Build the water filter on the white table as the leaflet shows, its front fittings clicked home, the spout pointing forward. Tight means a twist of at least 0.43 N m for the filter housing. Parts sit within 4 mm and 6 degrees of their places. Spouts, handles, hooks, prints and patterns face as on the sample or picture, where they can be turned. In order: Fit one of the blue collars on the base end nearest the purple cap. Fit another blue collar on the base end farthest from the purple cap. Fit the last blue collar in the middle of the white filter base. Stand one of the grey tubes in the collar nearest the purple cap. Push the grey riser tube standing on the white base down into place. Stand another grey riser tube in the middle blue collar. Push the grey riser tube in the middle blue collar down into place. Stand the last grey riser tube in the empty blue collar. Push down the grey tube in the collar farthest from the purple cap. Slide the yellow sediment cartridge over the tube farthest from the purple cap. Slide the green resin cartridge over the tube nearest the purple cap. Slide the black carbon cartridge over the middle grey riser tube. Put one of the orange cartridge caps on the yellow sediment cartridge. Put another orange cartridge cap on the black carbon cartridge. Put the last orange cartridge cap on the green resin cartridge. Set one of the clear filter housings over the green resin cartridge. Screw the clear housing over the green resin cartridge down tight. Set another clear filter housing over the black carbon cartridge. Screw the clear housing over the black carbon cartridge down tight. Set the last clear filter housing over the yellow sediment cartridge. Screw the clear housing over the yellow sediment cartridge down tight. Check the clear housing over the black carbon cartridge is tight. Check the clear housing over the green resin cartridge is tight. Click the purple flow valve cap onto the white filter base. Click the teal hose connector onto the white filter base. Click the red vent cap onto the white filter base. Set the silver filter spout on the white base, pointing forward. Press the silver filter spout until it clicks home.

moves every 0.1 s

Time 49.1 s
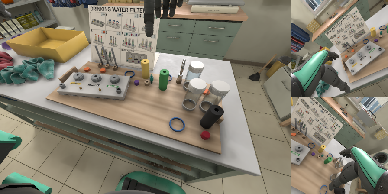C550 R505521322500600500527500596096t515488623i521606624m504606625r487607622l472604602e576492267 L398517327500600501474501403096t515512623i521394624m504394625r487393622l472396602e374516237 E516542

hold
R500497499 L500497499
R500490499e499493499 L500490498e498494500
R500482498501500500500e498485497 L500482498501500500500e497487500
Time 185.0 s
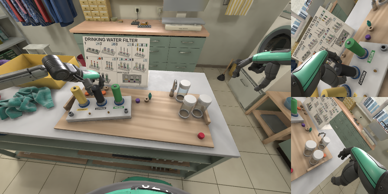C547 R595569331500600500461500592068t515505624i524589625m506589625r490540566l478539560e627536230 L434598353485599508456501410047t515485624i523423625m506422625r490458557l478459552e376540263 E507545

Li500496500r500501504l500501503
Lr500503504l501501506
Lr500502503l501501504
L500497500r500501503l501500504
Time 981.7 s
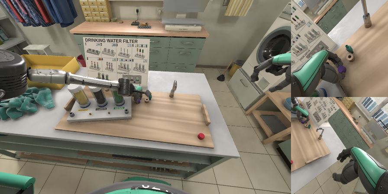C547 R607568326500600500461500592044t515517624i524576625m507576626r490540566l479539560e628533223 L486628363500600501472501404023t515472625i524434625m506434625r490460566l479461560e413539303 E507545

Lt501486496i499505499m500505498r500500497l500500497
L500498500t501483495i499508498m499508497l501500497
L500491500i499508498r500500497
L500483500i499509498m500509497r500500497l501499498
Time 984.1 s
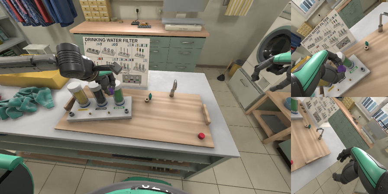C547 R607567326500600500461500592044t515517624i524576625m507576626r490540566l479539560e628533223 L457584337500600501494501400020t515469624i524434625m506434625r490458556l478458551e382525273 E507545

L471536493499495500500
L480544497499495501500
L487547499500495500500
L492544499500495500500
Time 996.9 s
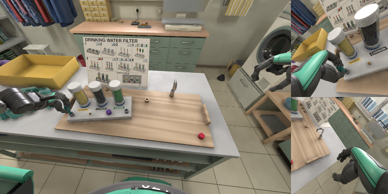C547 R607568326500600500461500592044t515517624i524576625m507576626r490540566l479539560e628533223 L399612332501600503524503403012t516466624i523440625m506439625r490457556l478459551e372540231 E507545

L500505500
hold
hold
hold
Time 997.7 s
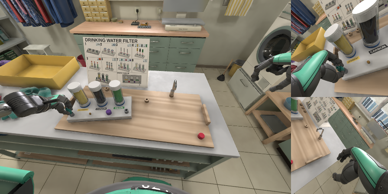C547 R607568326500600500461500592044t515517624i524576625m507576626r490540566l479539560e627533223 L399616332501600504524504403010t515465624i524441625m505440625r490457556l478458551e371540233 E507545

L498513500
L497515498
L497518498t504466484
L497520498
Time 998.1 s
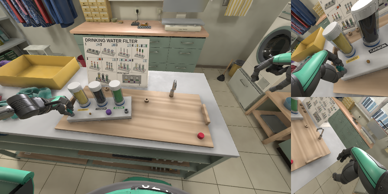C547 R607568326500600501461499592044t515517624i524576625m507576626r490540566l479539560e627533224 L399617333501600505524505403010t515466624i524441625m507440625r490457556l478458551e371539235 E507545

L497517498
hold
hold
L497512498t503473489i497513495m498513494
L498507499t501491497i499505498m499505498
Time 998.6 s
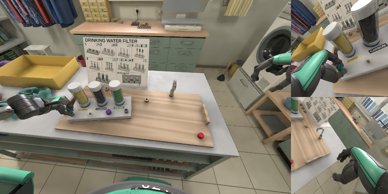C547 R607568326500600500461499592044t515517624i524576625m507576626r490540566l479539560e627533224 L399617333501600505524505403010t515465624i524441625m507439625r490457556l478458551e371539234 E507545

L498503500t500501500i500499500m501500500
L499499500t500501500i500499500m501499500
L499499499499500500500t500501500i500498500m501498500
L500496499t500501500i500498500m500498500e501504497
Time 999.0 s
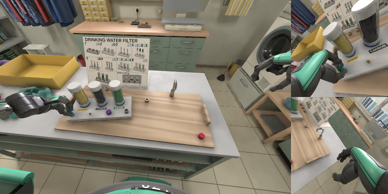C547 R607568326500600500461500592044t515517624i524576625m507576626r490540566l479539560e628533223 L399617332501600503524503403015t515468624i524439625m507438625r490457556l478458551e371539233 E507545

L500480500t500505500i500494500m500494500r500501501l500501501
L500462501t500503500i499496500m500496500r500501502
L500454500500503500500t500508500i499492500m500492500r500502505l501502505
L500452500500505500500t500508500i500492500m499493500r500501504l501501503
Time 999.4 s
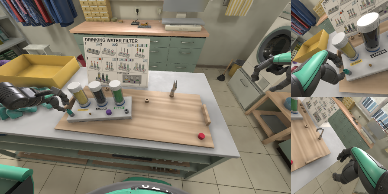C547 R607568326500600500461500592044t515517624i524576625m507576626r490540566l479539560e628533223 L399603332501600503522503403025t515472624i524433625m507432625r490458558l478459553e372540229 E507545

L503451500499505501500i500494500e501503495
L510451500499505501500r500502504l501501503
L524459500500505500500
L538471500500505500500l501501503
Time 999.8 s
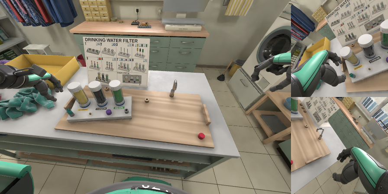C547 R607568326500600500461500592044t515517624i524576625m507576626r490540566l479539560e628533223 L405583332501600503515503401037t515479624i524427625m506426625r490460564l479461557e372540228 E507545

L547484500499506500500r500500502l500500502
L552494500499506500500
L553501499500505500500
L553505497500505500500
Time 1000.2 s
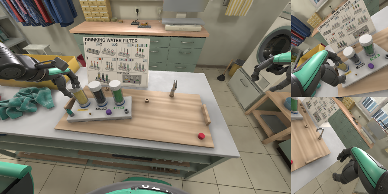C547 R607568326500600500461500592044t515517624i524576625m507576626r490540566l479539560e628533223 L426579332501600502507502400038t515479624i524427625m506426625r490460565l478461559e371536241 E507545

L552509496499505500500
L552511496499506500500
L552512496500506500500
L551512495500505500500e516492547
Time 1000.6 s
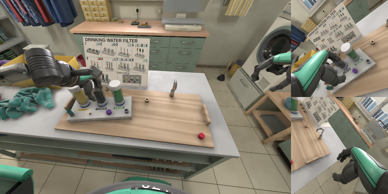C547 R607568326500600500461500592044t515517624i524576625m507576626r490540566l479539560e628533223 L449583331500600502498502400038t515479624i524427625m506426625r490460565l478461559e375533260 E507545

L551513495500505499500e521491548
L550513495500506500500e527493548
L550514493500506500500e532498547
L551512492500505499500e534497544
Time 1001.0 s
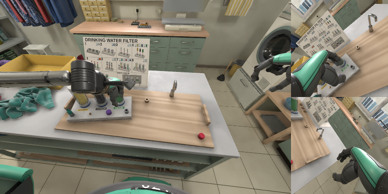C547 R607568326500600500461500592044t515517624i524576625m507576626r490540566l479539560e628533223 L472589328500600502490502400038t515479624i524427625m506426625r490460565l478461559e386531281 E507545

L550514492499505500500e538501542
L550513492500506500500e542502538
L550513491500505500500e546503535
L550513490500505500500
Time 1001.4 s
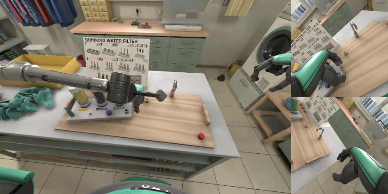C547 R607568326500600500461500592044t515517624i524576625m507576626r490540566l479539560e628533223 L494595325500600501483501402038t515479624i524427625m506426625r490460565l478461559e405531299 E507545

L550513490500506500500
L551512490500506500500
L550513488500505500500e551509516
L550513488500505499500e548507512
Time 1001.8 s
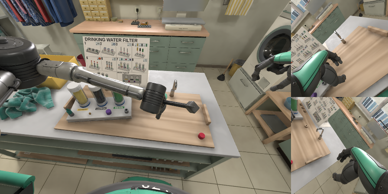C547 R607567326500600500461500592044t515517624i524576625m507576626r490540566l479539560e628533223 L516601320499600500475500403038t515479624i524427625m506426625r490460565l478461559e427535308 E507545

L549513487500506499500e548509507
L549515487500506500500e547512504
L549513487500505500500e548512500
L549515486500505500500e548514496
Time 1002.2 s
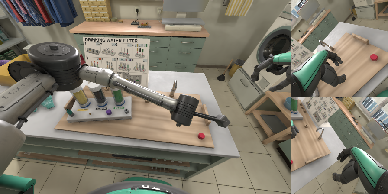C547 R607568326500600500461500592044t515517624i524576625m507576626r490540566l479539560e628533223 L538607315499600500467500406038t515479624i524427625m506426625r490460565l478461559e448540310 E507545

L548515485501506499500e545512493
L547516485501506499500e541520489
L544517487500505499500e535534485
L538518488500504500500e527541481
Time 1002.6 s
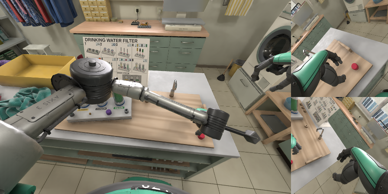C547 R607568326500600500461500592044t515517624i524576625m507576626r490540566l479539560e627533223 L558614309499600500459500409038t515479624i524427625m506426625r490460565l478461559e466549305 E507545

L523519493500503500500e515537484
L510518497501503499500e504527489
L502513500e498516495
hold
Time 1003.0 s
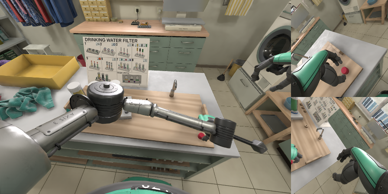C547 R607568326500600500461500592044t515517624i524576625m507576626r490540566l479539560e627533223 L565622306499600501455500410038t515479624i524427625m506426625r490460565l478461559e471561300 E507545

hold
hold
L501506501e498509496
L501512501500499499500e498517492
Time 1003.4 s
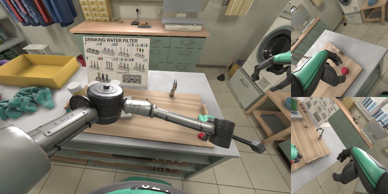C547 R607568326500600500461500592044t515517624i524576625m507576626r490540566l479539560e627533223 L565623307499600501455500410038t515479624i524427625m506426625r490460565l478461559e470563299 E507545

L500514501e498518492
L500512501e498514494
L500508500
hold
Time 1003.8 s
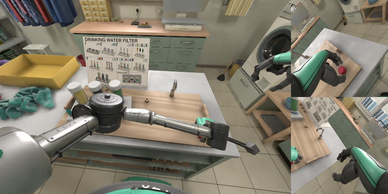C547 R607568326500600500461500592044t515517624i524576625m507576626r490540566l479539560e628533223 L565628307500600501456500410038t515479624i524427625m506426625r490460565l478461559e470568297 E507545

hold
Lt500498500i500503500m500502500
Lt500496500i500505500m500505500
Lt500496500i500505500
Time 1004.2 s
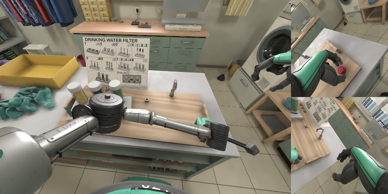C547 R607568326500600500461500592044t515517624i524576625m507576626r490540566l479539560e628533223 L565628307500600501456501410032t515477624i524430626m506429625r490460565l478461559e470568297 E507545

Lt500496500i500505500m500505500
Lt500497500i500505500m500505500
Lt500497500i500505500m500505500
Lt500497500i500506500m500505500
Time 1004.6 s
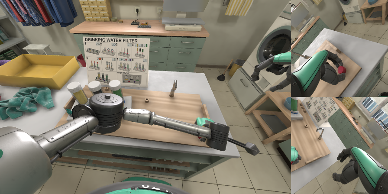C547 R607568326500600500461500592044t515517624i524576625m507576626r490540566l479539560e627533223 L565628307500600501456501410024t515474624i524436626m506435625r490460565l478461559e470568297 E507545

Lt500501500i500506500m501500500
Lt500498499i500502499m500501499
Lt501490497i499503498m500504498r500499499l501500499
Lt501485497i499504498m499506498r500500497l501500497
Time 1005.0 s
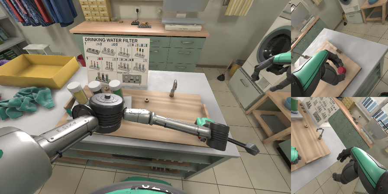C547 R607568326500600500461500592044t515517624i524576625m507576626r490540566l479539560e627533223 L565628307500600501456501410022t515473624i524438625m506436625r490460565l479461559e470568297 E507545

Lt501489498i499504499m500504499
L499498500t501489498i499505499m500505499r500500497
L500490500i499506498m500506498r500500497l501499498e498503499
L500482501l501499498e497505498
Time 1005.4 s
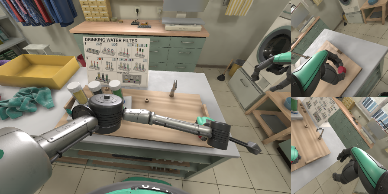C547 R607568326500600500461500592044t515517624i524576625m507576626r490540566l479539560e627533223 L565625307500600501456500410021t516472624i524438625m506436625r490460561l479460555e470569297 E507545

L500480500t500489497r500500497l500499498e498501500
L499481500
L500488500t500488497r500499497l500500498
hold
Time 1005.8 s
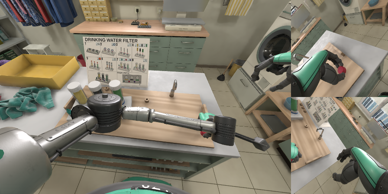C547 R607568326500600500461500592044t515517624i524576625m507576626r490540566l479539560e628533223 L565619307500600501456500410021t515472624i524438625m506436625r490460558l479460553e469568297 E507545

Lr500499498l500499498
hold
L497498501t501487496i499506498m500507497r500499499
L487490505500499500500l500499499
L475481510500497500500r499499499
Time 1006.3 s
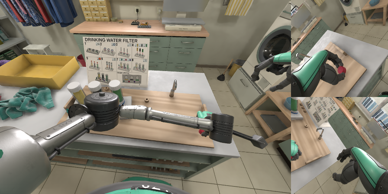C547 R607568326500600500461500592044t515517624i524576625m507576626r490540566l479539560e627533223 L561616308500600501457500410021t515472624i524438625m506436625r490458557l478458551e467568298 E507545

L464476515500496500500t501486496r499499499
L456475517500496500500t501484496i499507498m500508497r499498499
L453476517500496500500e458490511
L452477517500495501500r500499500e457488509
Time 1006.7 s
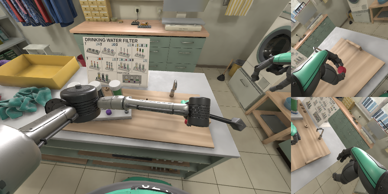C547 R607568326500600500461500592044t515517624i524576625m507576626r490540566l479539560e628533223 L543606315500600501463501407020t515472624i524438625m507436625r489457556l478458551e451566303 E507545

L452478516500495501500e457488506
L451479516500495501500
L451479515499495501500
L450479514499496500500
